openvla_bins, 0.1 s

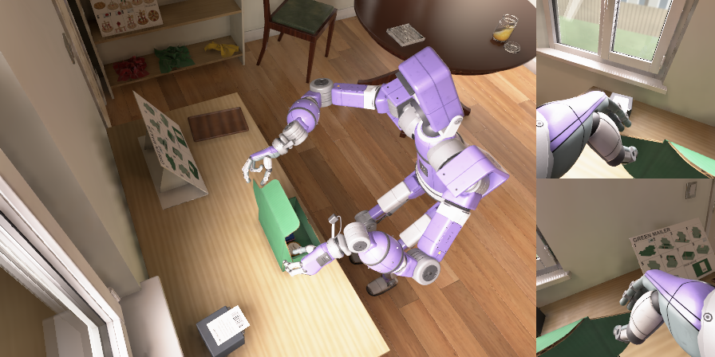R -44 7 1458, -19 97 14, -97 -21 11, 35, tips 15 22 124, 24 72 125, 6 72 125, -10 40 66. L 76 252 1280, -62 11 78, 54 -66 52, 35, tips 15 -22 124, 24 -72 125, 6 -73 125, -10 -40 66. Base. Camera 1377, 3 -60 -80

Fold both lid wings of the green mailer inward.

128 129 128 128 128 128 94 128 128 128 128 128 128 128 128 128 128 128 128 128 128 130 128 128 128 94 128 128 128 128 128 128 128 128 128 128 128 128 128 128 128
